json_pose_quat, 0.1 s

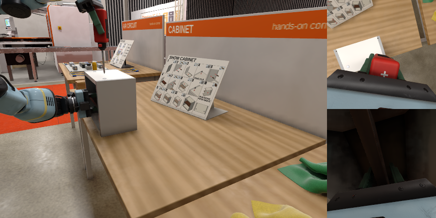R 590 -21 869, 100 -2 1, -1 -1 100, 44. L 578 -112 1153, 31 -18 -93, -50 -87 0, 42. Base. Camera 387 -910 1139, 45 83 -33, 88 -48 1
{"right": {"position": [0.590, -0.021, 0.869], "rotation": [0.506, 0.505, 0.489, 0.500], "gripper": 0.044}, "left": {"position": [0.578, -0.112, 1.153], "rotation": [0.050, 0.950, -0.255, 0.176], "gripper": 0.042}, "base": [0.000, 0.000, 0.000]}

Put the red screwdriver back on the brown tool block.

{"right": {"position": [0.555, -0.020, 0.869], "rotation": [0.507, 0.504, 0.488, 0.500]}, "left": {"position": [0.577, -0.112, 1.154], "gripper": 0.032}}
